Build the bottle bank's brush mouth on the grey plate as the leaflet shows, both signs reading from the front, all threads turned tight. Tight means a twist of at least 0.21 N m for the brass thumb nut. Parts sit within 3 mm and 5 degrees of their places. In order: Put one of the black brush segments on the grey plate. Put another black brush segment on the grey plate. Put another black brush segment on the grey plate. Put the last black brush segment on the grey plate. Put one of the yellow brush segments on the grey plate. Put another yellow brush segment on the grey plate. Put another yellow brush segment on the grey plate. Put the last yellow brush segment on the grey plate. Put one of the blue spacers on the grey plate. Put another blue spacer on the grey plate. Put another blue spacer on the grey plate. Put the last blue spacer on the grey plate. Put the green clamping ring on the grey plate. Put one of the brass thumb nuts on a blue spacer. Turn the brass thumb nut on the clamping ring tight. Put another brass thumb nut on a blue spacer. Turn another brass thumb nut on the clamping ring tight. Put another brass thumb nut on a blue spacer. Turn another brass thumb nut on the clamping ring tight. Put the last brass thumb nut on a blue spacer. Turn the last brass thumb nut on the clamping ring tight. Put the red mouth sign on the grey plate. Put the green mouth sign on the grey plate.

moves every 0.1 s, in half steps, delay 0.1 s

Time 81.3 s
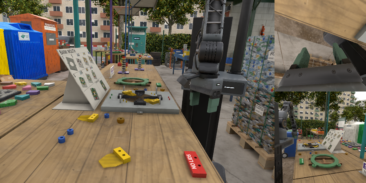C515 R566553398500600500447500585070e582435444

B533502542
B525502532
R498500501 B517501520
B508501508
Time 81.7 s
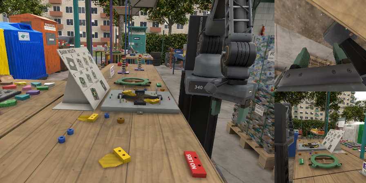C515 R577553382500600500437500577070e586435431

R497498503 B507501494
B517501478
R497502497 B531500460
B543499443
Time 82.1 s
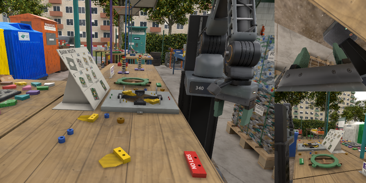C515 R572553377499600499439500579070e580435425

R496502498 B550498434
B552497430
B551497432
B545497441
